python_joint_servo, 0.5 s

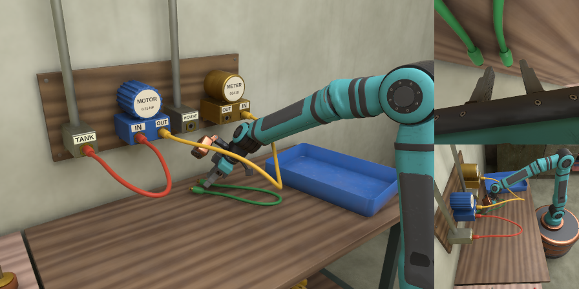R joints 1 8 112 42 33 -76, 804 73 804, 52 36 -78, -68 73 -12, 43. Camera -101 778 1392, 72 -59 -37, -64 -77 -1
arm.servo_j([0.010, 0.144, 1.963, 0.731, 0.570, -1.334])
arm.gripper.move(0.043)

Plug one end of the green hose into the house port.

arm.servo_j([0.013, 0.150, 1.965, 0.756, 0.565, -1.380])
